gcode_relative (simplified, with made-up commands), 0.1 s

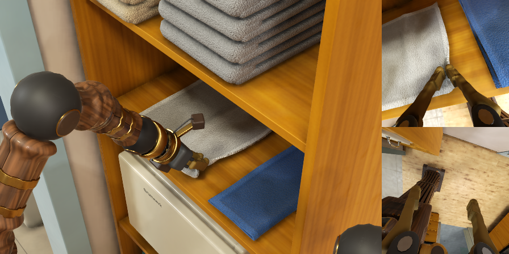R 387 -195 1400, 0 0 -100, 0 -100 0, 100. L 553 301 1259, 65 -3 -76, -4 -100 0, 3. Camera 27 -363 2137, 45 58 -68, 77 -63 -4

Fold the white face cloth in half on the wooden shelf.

T2 G91 G1 X-0.1 Y-0.3 Z1.0 A0.0 B0.0 C0.0 S0.4
